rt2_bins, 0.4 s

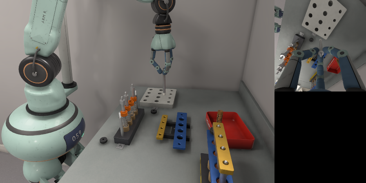R 417 163 180, 0 0 -100, 100 -1 0, 11, tips 0 -12 146, 14 8 146, -11 6 146. Base. Camera 511 -525 406, -27 87 -41, 96 26 -7

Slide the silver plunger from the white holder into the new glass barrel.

0 87 72 151 128 128 128 255 128 128 128 128 128 128 128 128 128 128 128 128
